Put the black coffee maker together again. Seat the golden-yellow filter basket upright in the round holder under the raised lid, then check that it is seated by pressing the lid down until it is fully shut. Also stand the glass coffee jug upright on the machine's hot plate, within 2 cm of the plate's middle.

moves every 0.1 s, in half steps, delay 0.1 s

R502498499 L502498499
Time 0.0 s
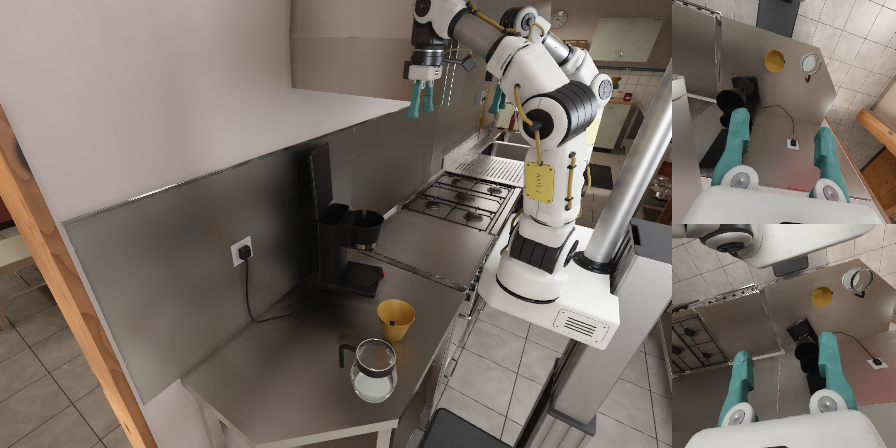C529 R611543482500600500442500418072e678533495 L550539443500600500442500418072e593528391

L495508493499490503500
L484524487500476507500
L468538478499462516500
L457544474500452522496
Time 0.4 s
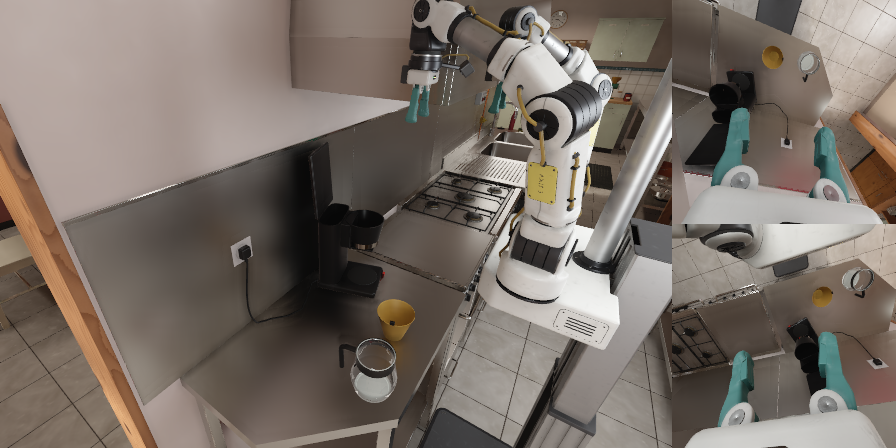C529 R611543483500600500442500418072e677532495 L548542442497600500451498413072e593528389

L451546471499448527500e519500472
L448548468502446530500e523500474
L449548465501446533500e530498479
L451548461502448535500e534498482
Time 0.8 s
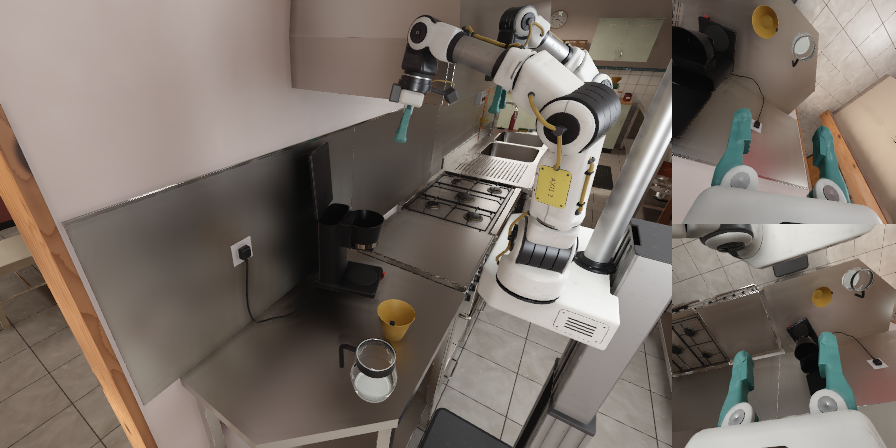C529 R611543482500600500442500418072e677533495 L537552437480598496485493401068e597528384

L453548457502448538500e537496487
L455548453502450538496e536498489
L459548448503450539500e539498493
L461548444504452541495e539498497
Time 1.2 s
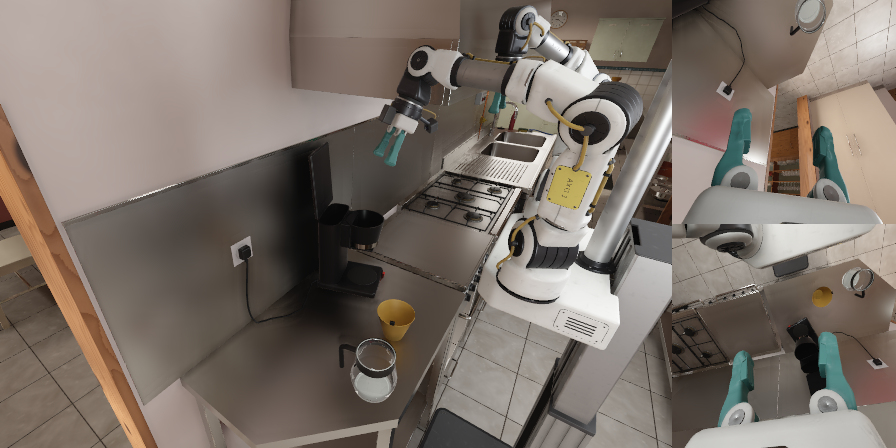C529 R611543482500600500442500418072e677532495 L528562428460591486522495403068e604527381

L466548441504454541500e540498501
L471550440506456540500e536498507
L479548442507460539500e534500510
L483546441507462539500e530500511
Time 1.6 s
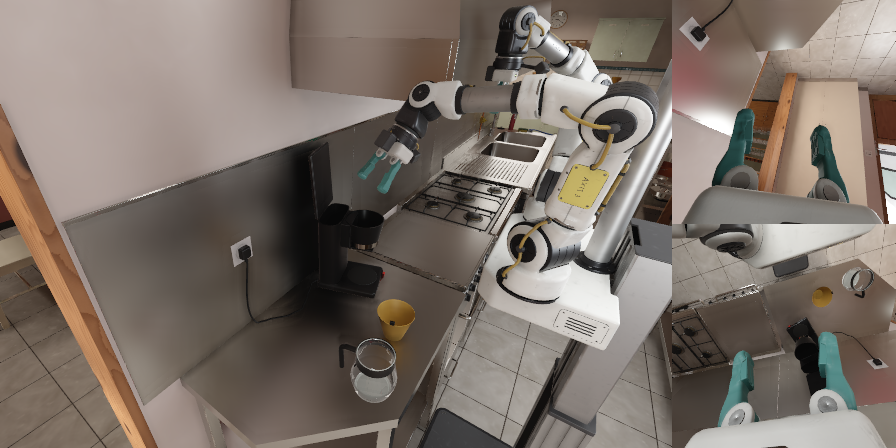C529 R611543482500600500442500418072e677532495 L521572417444578474551508414063e611527382

L487548443507466534500e521500510
L491550448507470531496e511498509
R502500499 L495560450507472524500
L499572452506474520495
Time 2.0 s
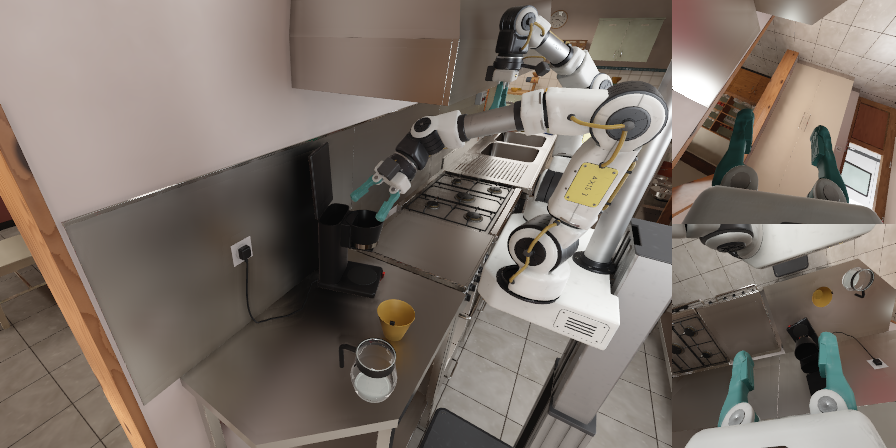C529 R611543482500600500442500418072e677532495 L518582406434566463565525428063e615526384

L504584456505476514500
L508590458507478510500
L511592460509480506500
L517594464512480504497
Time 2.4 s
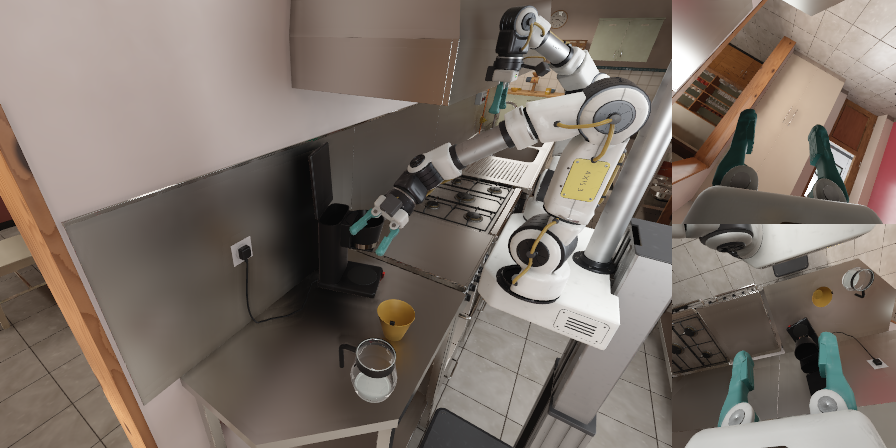C529 R611543482500600500442500418072e678532495 L518598398435562456573534441058e612525389

L520592469514482503500
L522592472517482500500
L520584479521482502500
L512574489522482504500
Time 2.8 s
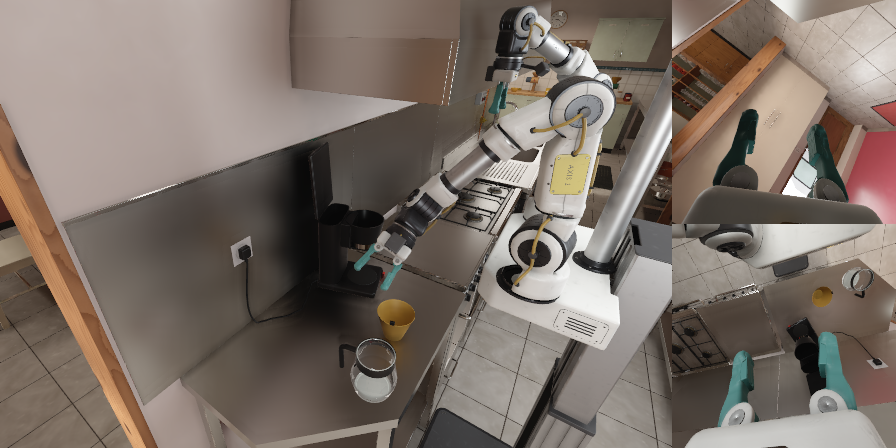C529 R611543482500600500442500418072e678532495 L522617392440566454579540454055e604525397

L507570495525480507500
L506570501526480506497
L507570507529480507500
L509570513531482506495
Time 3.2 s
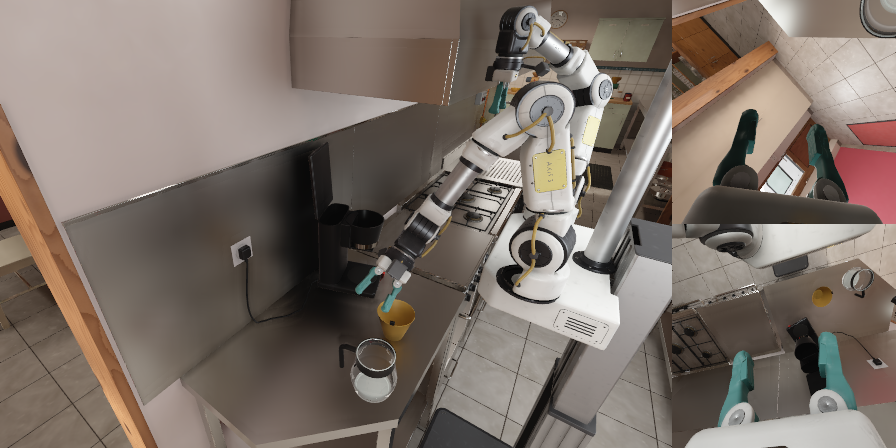C529 R611543482500600500442500418072e678533495 L523631391444571457583549473055e594528405

L513570518533482506500
L518572522533482506500
L522572528536480507500
L524572535538480505500
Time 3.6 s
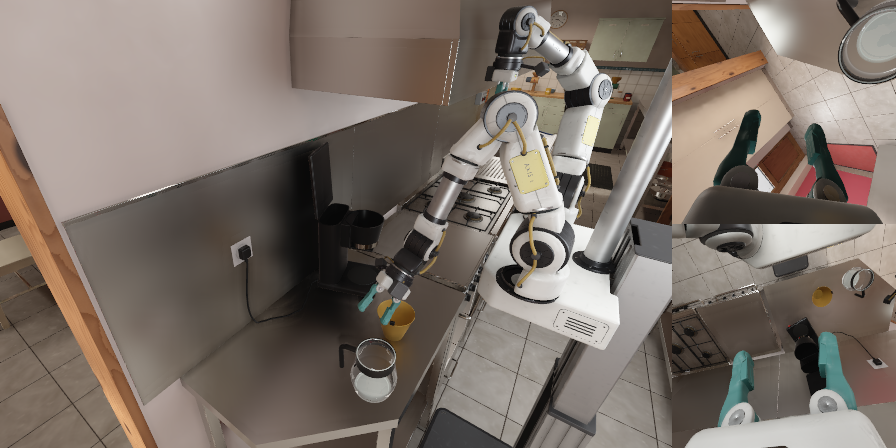C529 R611543482500600500442500418072e678532495 L525646395445577466582556494050e584533412

L527570542541480506500
L529568548542478505496
L534566557545478505500
L539562563547478504495
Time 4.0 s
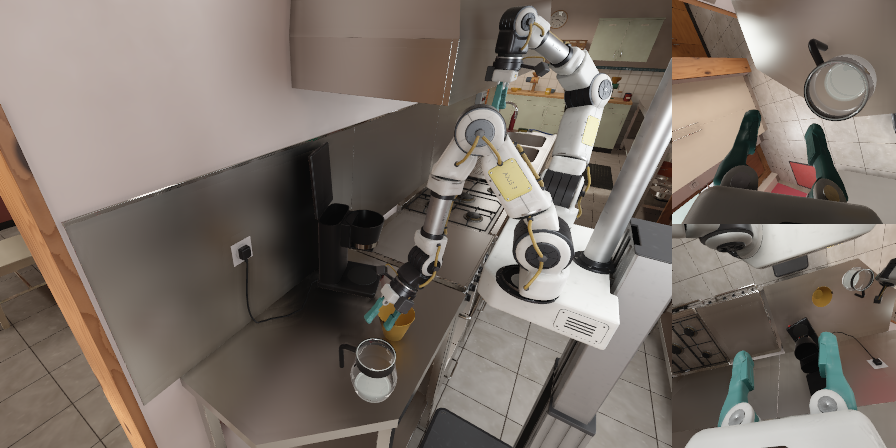C529 R611543482500600500442500418072e678533495 L530660403447582479579557522050e573539414

L539558570549476505500
L537554574552474505500
L529548577552472508500
L521544580553472510500
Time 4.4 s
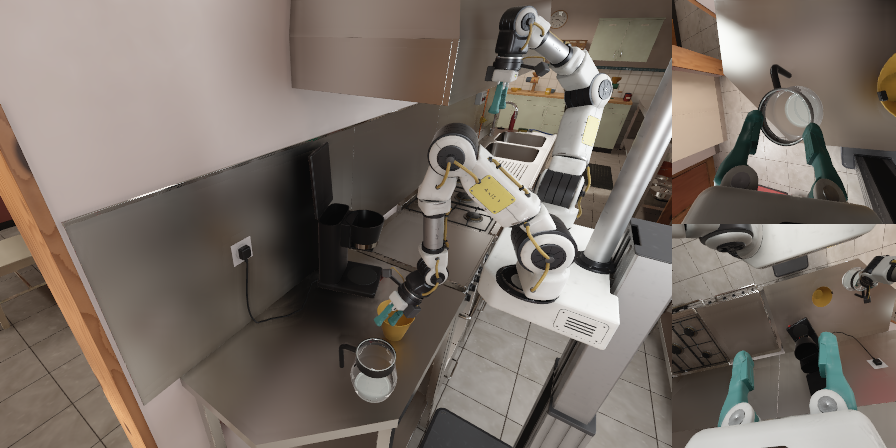C529 R611543482500600500442500418072e678533495 L538672417446584497572547552045e561549411

L517540581556470510500
L516536576556468510496
L520532571553468507500
L526530565551470506495e467586498
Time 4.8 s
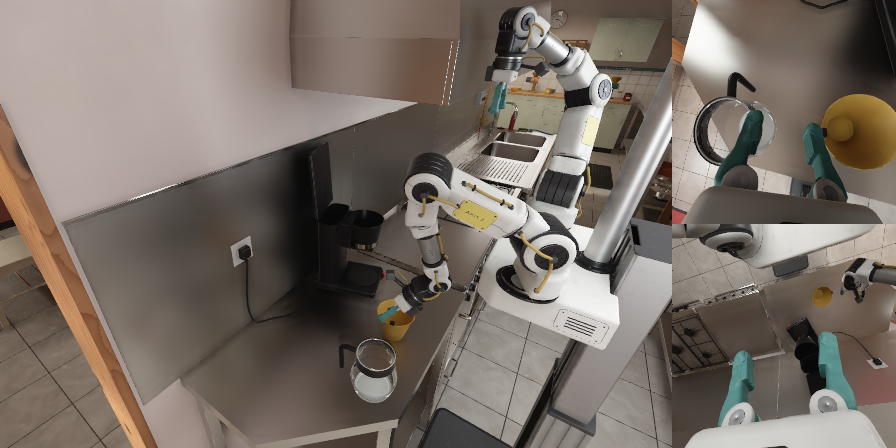C529 R611543482500600500442500418072e678533495 L541681433441579515555526579045e550564409

L526526555545472505500e475580503
L525522546539476504500e479576495
L518512529526484502500e488556489
L511504512e493530486
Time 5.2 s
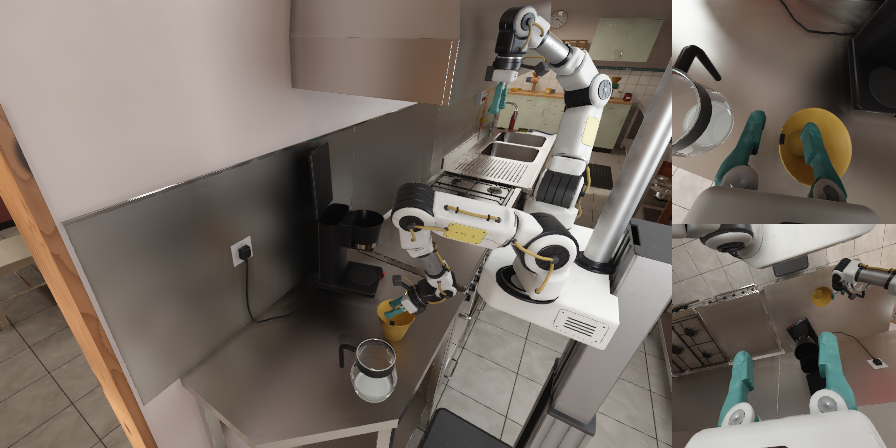C529 R611543483500600500442500418072e677533495 L546686443436572526539502592040e545580409

L503498501504498502500e498508497
Le500504500
hold
L502502499498500501494
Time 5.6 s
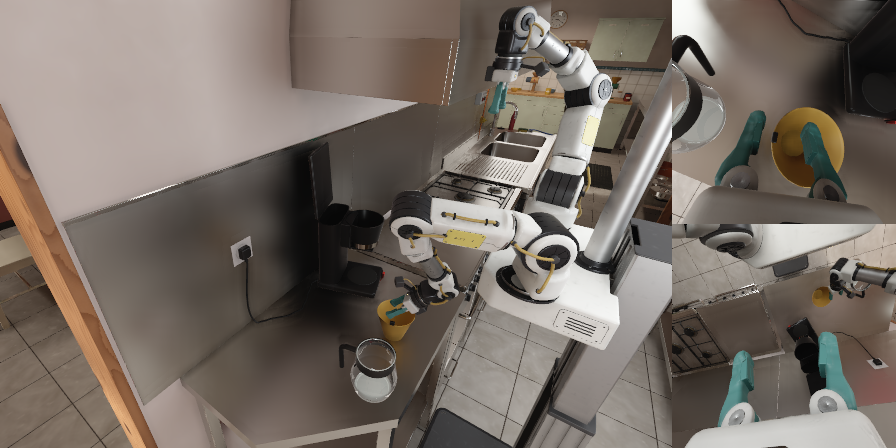C529 R611543482500600500442500418072e678533495 L547686444435571527538499593040e544584408

L503514498
L507530495500500500488e495538493
L510544493e495554493
L509550492500498500497
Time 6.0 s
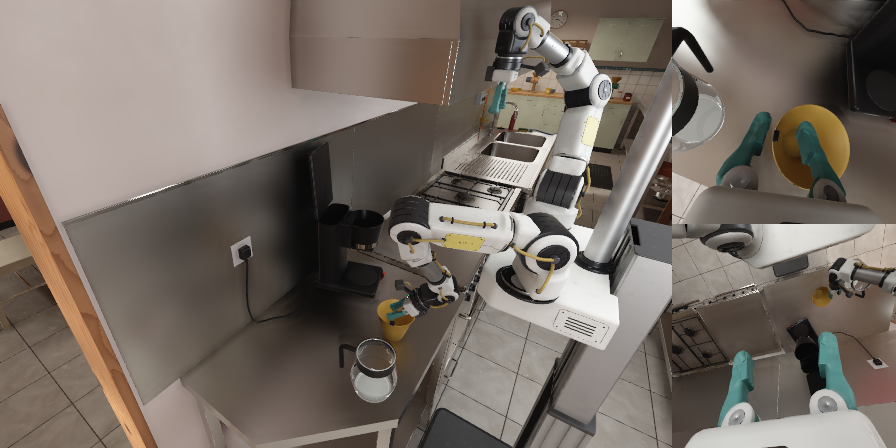C529 R611543483500600500442500418072e677533495 L547690444434571527538500593028e544587408

L508544494
L505534497
L503518498
hold
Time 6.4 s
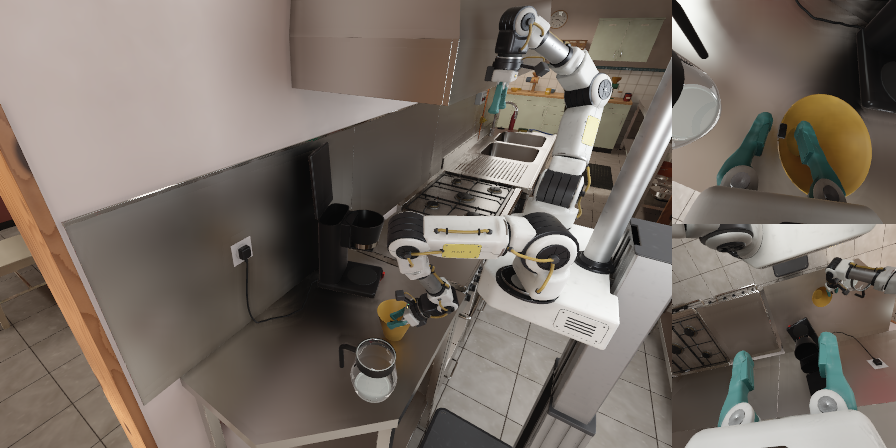C529 R611543482500600500442500418072e678532495 L548699443434571526537500593026e544597408

L502498499
L502498499500500500474
hold
hold
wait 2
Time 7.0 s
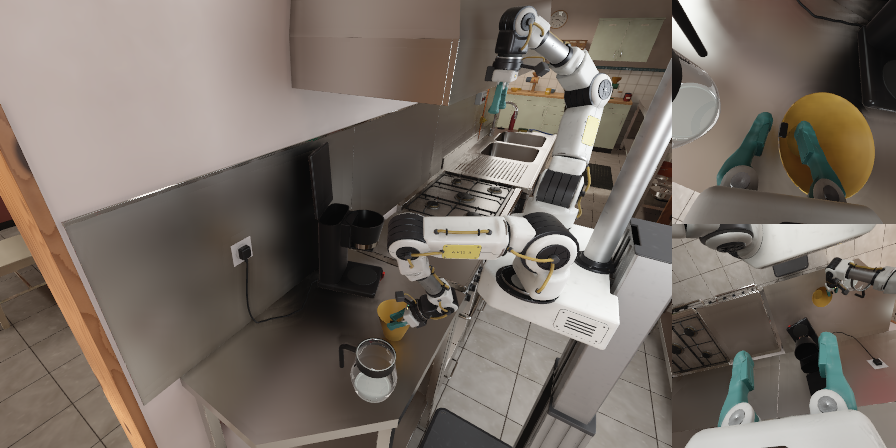C529 R611543482500600500442500418072e678532495 L548699443434571526537500593024e544598408

hold
hold
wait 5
L502496499
hold
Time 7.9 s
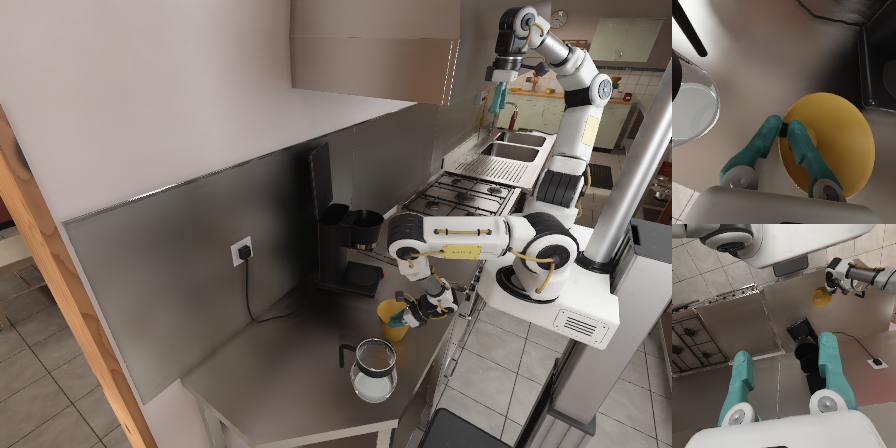C529 R611543483500600500442500418072e678532495 L548699443434571526537500593006e544598408

hold
hold
L503476501
L500450507500502500500
L491424526500508500500
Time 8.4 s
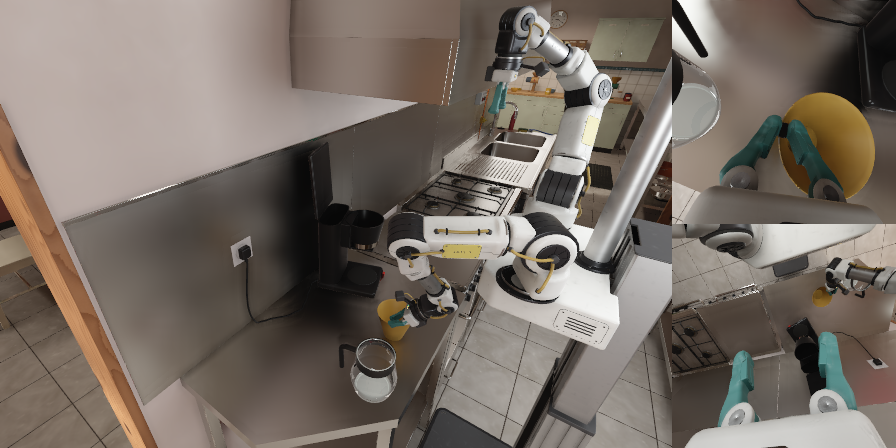C529 R611543483500600500442500418072e678533495 L548698443434571526537500593006e543596408

L483412546501516502500e507406500
L477404562501520502500e516396501
L473402570500522500500e527392503
L472402573500524500500e534394496
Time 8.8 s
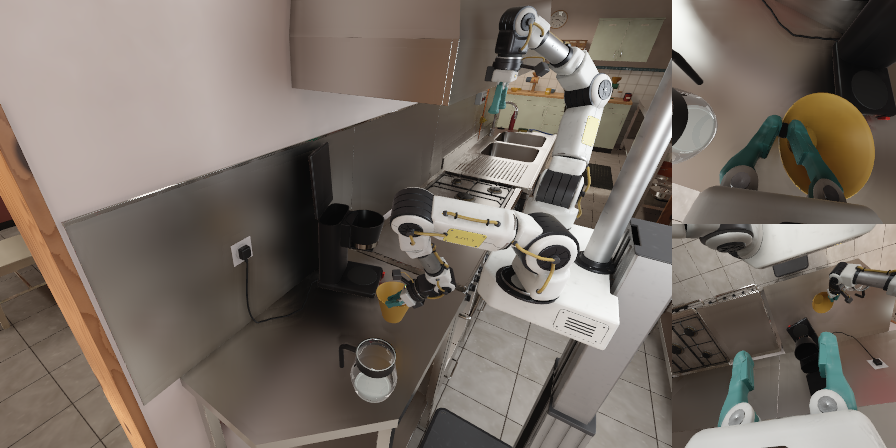C529 R611543482500600500442500418072e677533495 L545682451437571531545500589006e545579407

L473402573502526499500e543398495
L472402573503524501500e548406496
L471402571501524502500
L474400567500524500500
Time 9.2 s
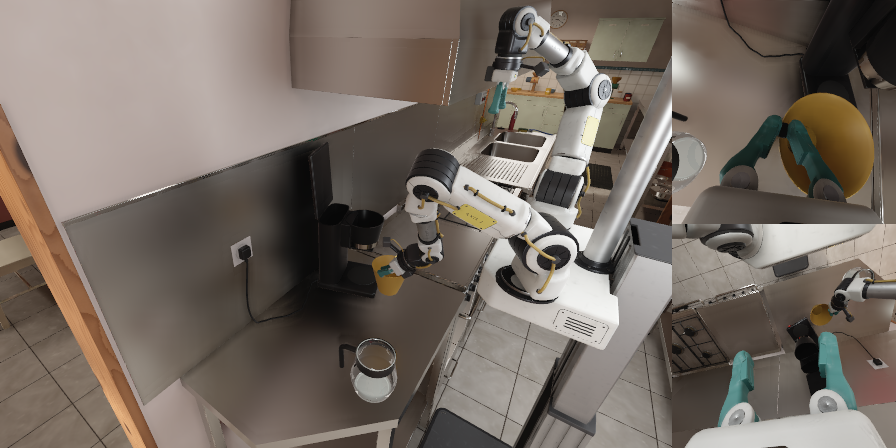C529 R611543483500600500442500418072e677533495 L539663466443571541559500581006e553559406

L474398564500524500500
L478392559502524499500
L480390553501524502500
L481388550501524502500
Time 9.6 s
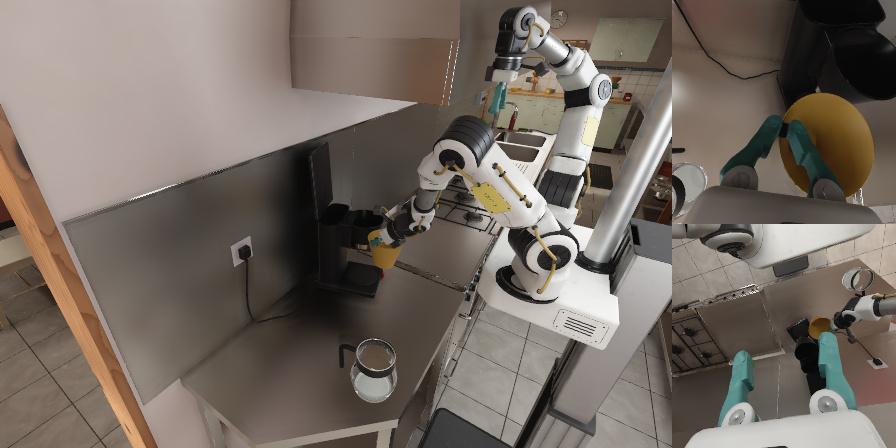C529 R611543483500600500442500418072e677533495 L534643479451571550571500570006e565543406

L480392553500526500500
L475412569502526499500
L465432590502526499500
L461456605501526502500
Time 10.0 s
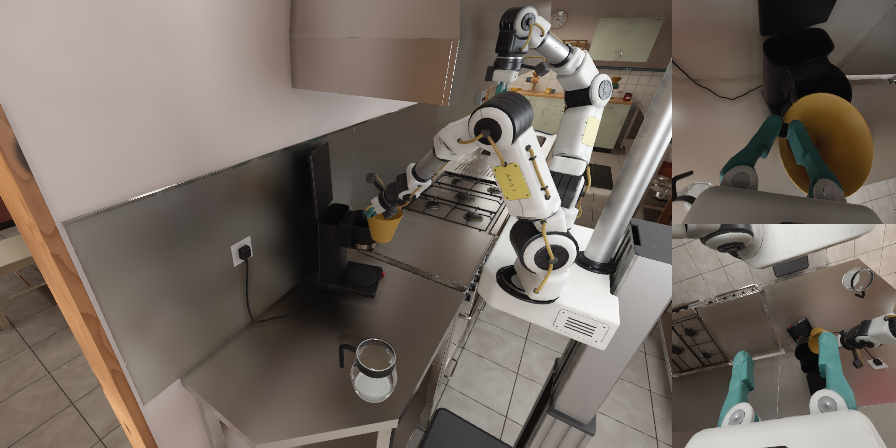C529 R611543482500600500442500418072e677533495 L530623490460571558582500557006e580534409

L458474612501524502500
L458500605501516502500
L461516591501510502500
L469522568
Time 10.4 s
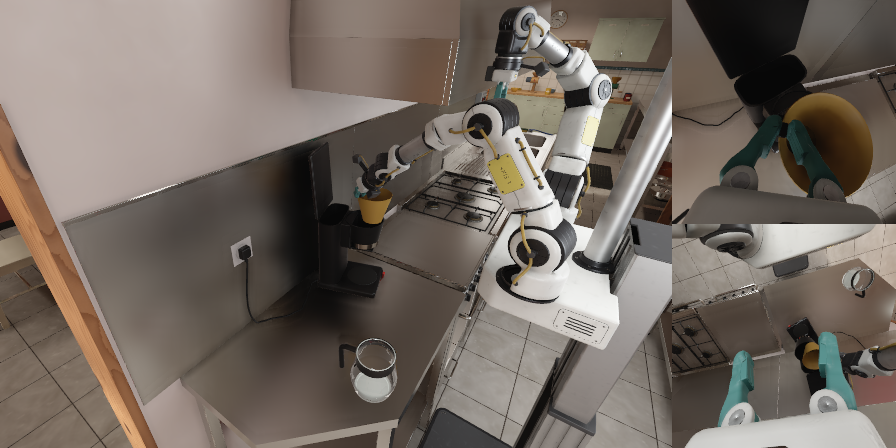C529 R611543483500600500442500418072e677533495 L522617511470571564590499543006e582540427

L479522546
L489516522
hold
hold
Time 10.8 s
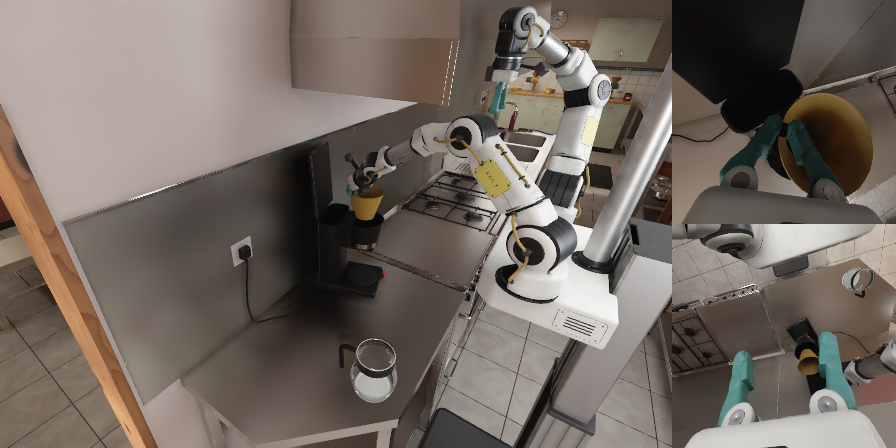C529 R611543483500600500442500418072e678533495 L517621523471571565591500541006e579549436

hold
hold
L501500497
L501504497
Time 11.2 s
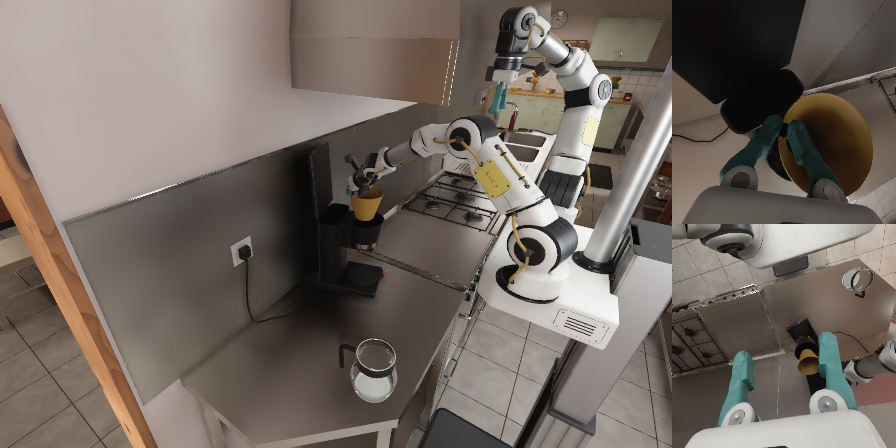C529 R611543483500600500442500418072e678533495 L517621522471570565591500541006e579549436

L502522496
L503546493
L503572491
L503586491
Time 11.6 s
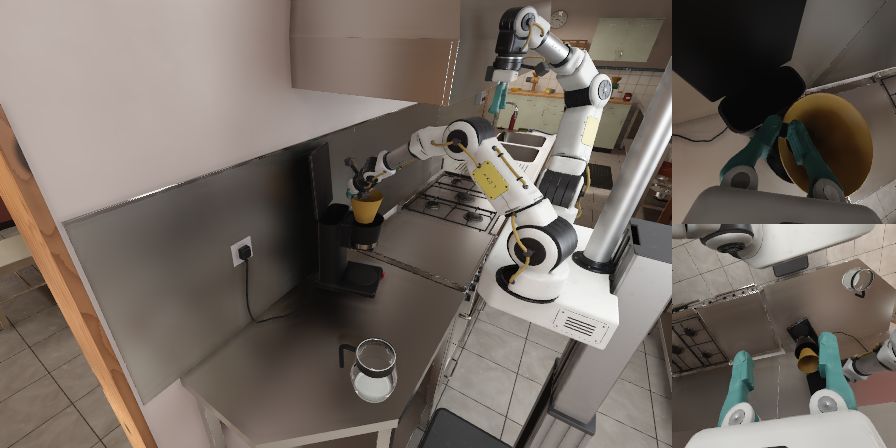C529 R611543483500600500442500418072e678533495 L517626522470571564591500542006e577550436

L503586491
L503574491
L503556493
L504542495500500500520
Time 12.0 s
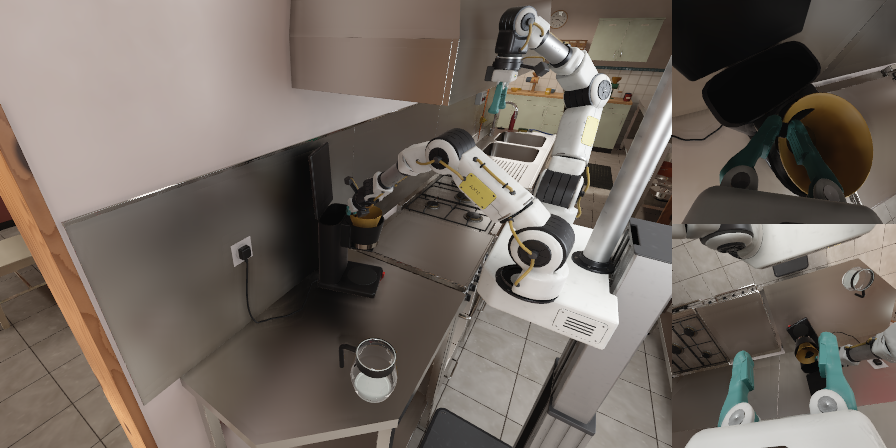C529 R611543483500600500442500418072e678533495 L517642521470571564591500542006e567558435

L503524498
hold
hold
hold
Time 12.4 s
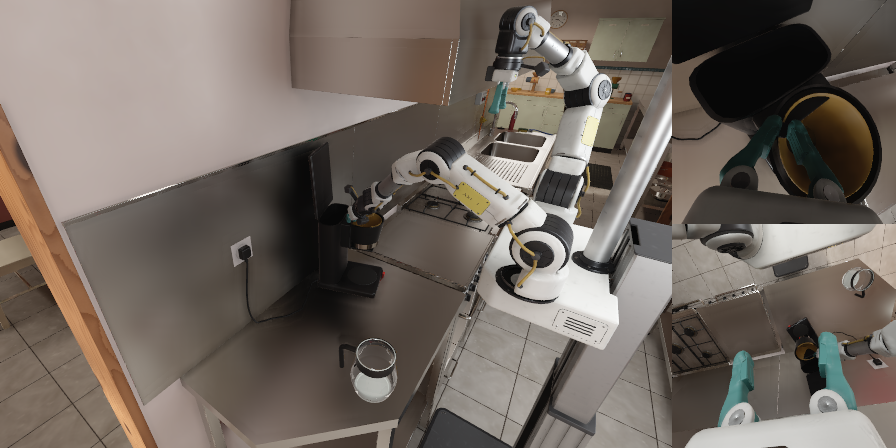C529 R611543483500600500442500418072e678533495 L518648521470571564591500542007e564562434

hold
hold
hold
hold
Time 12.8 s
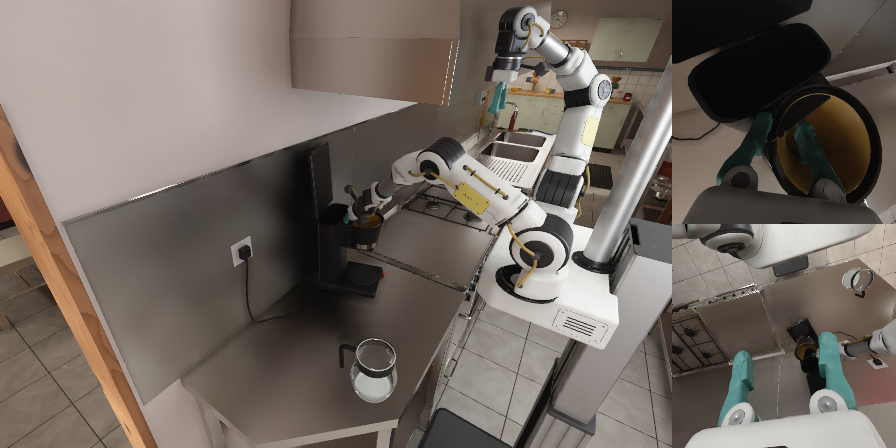C529 R611543483500600500442500418072e678533495 L518648521470571564591500542026e564562434

hold
hold
L502498496
hold
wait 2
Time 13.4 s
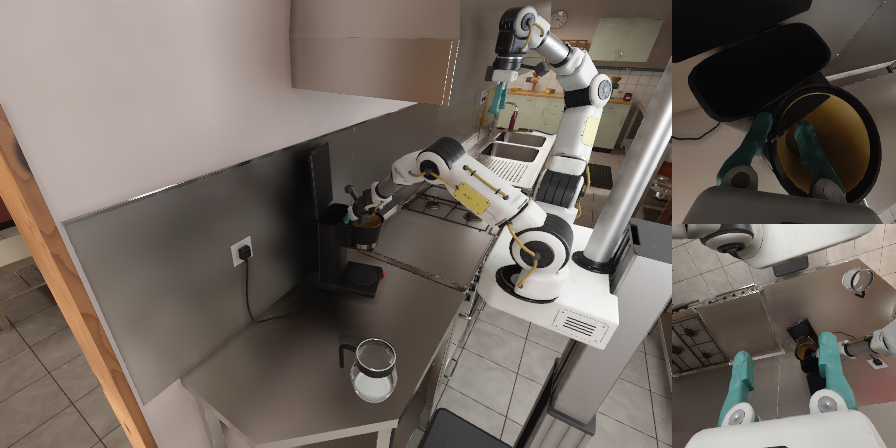C529 R611543483500600500442500418072e678533495 L518648521470571564591500542026e563562434

L501478497500500500503
L497456495503500501512
L485430493509500503500
L470416489515500507527
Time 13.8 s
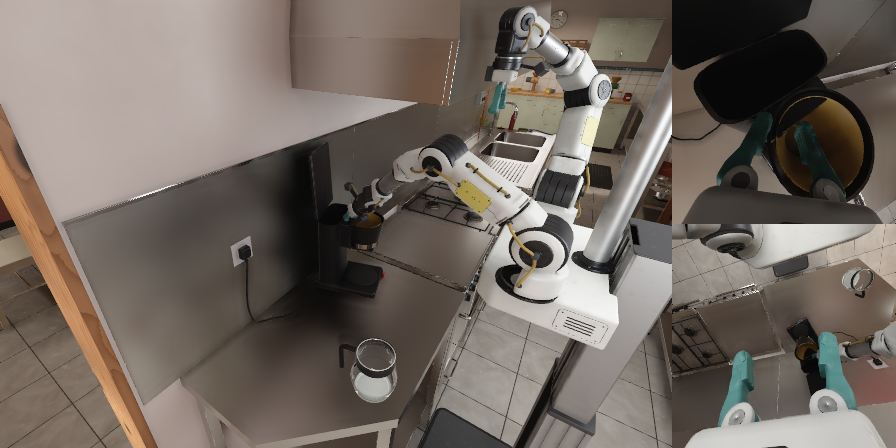C529 R611543483500600500442500418072e678533495 L517644521470570565591500542026e565560434

L454406486521500510500
L443404484525502512515
L437404483529502514500
L435402484532502514509
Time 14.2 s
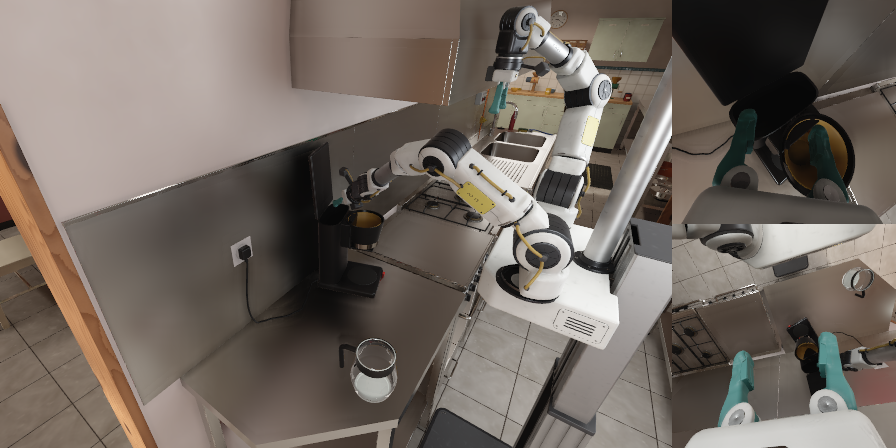C529 R611543483500600500442500418072e678533495 L510627519467560573591500542063e560556422

L435398484532500514500
L437398483532500514500
L439402486532500514500
L438410494531500513500
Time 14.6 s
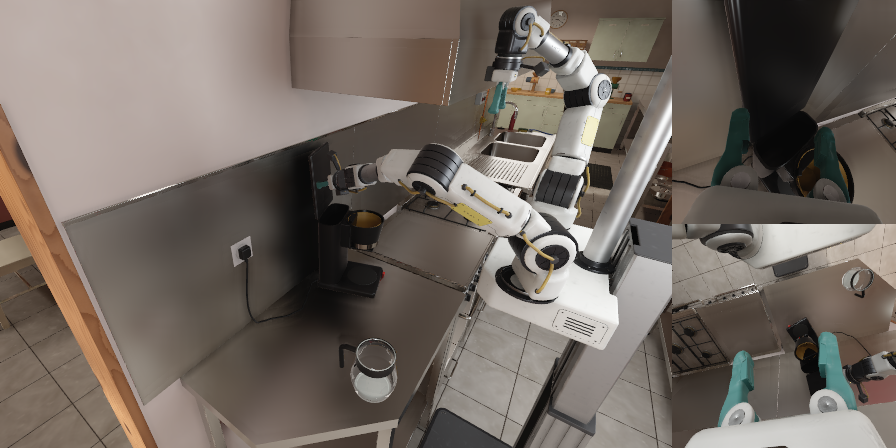C529 R611543482500600500442500418072e678533495 L497608516462541583591500541072e552560408

L448436519521500510500
L463468545515500507500
L478490556
L490502548
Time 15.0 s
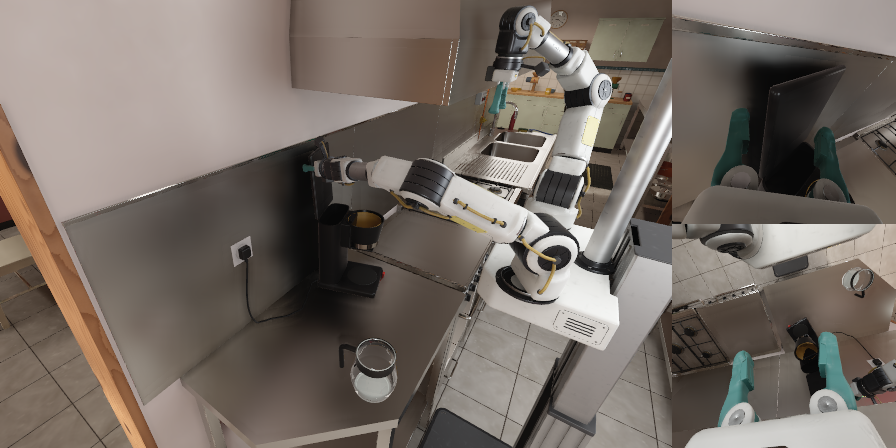C529 R611543482500600500442500418072e678533495 L487595519460526588591500541072e549567409

L498504528
hold
hold
L502498496
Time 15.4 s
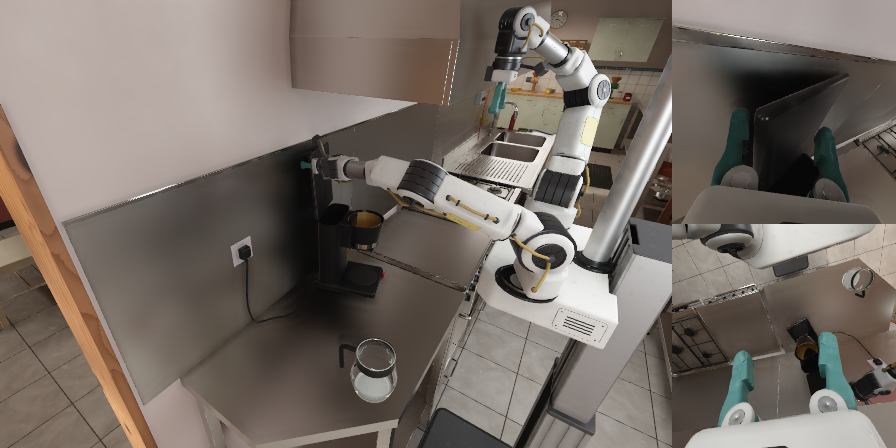C529 R611543483500600500442500418072e678533495 L485596526460524588591500541072e550570416

hold
hold
L523496494497502499500
L544494486496502501500
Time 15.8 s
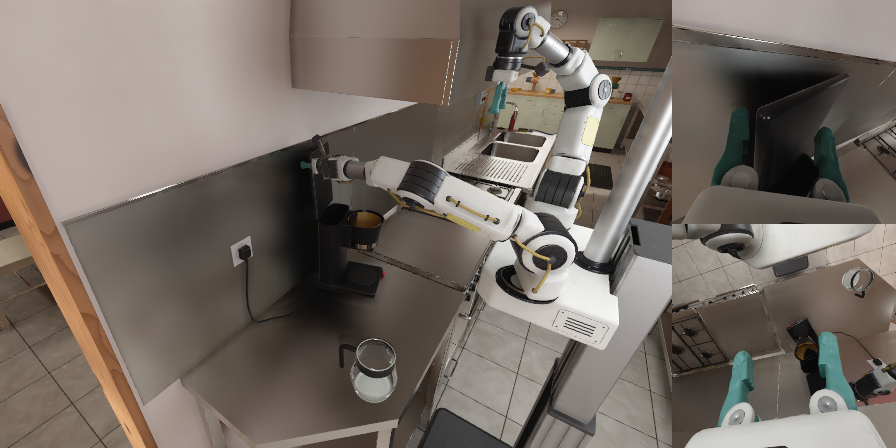C529 R611543482500600500442500418072e678533495 L485596526460524588591500541072e550570416

L570492478492504503500
L588496476491506504500
L601504474488508504500
L607514475485510503500
